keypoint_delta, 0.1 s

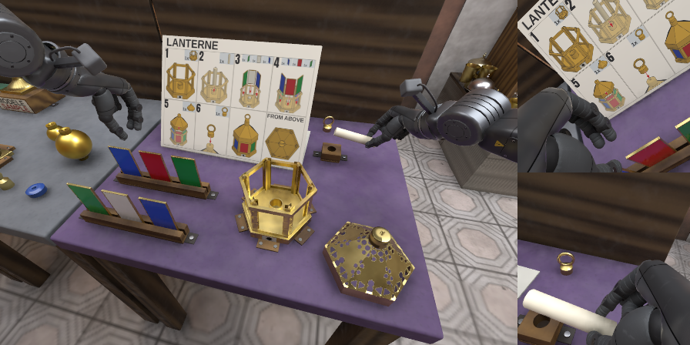R 269 369 489, -46 85 23, 32 -8 94, 7, tips 15 31 124, 16 62 126, 6 45 63, -10 43 56, -22 42 50. L -271 273 413, 0 100 0, -24 0 -97, 19, tips 15 -29 125, 24 -64 126, 6 -64 125, -10 -40 66, -21 -39 60. Base. Head 6 32. Camera 451, -2 70 72, 100 2 0

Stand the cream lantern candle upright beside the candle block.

R487483503533515505526514491t502519494i503482494m500500500r500500500l500500500 L500500500501501505499501496t500500500i500500500m500500500r500500500l500500500 B500500500 E500500
